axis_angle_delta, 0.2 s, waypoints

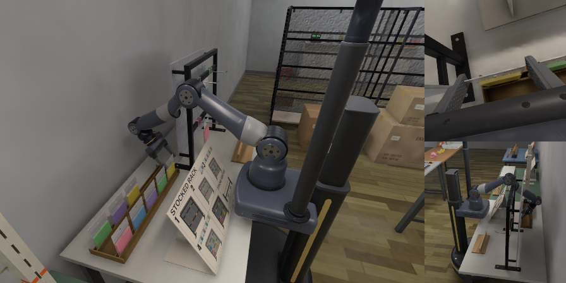R 528 -15 120, -63 -3 -77, -5 100 0, 90. Base. Camera 87 706 749, 25 -81 -53, -95 -30 1

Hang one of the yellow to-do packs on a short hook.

position: 0.0 -0.1 0.0; gripper: 8.6
base: 0.0 0.0 0.0
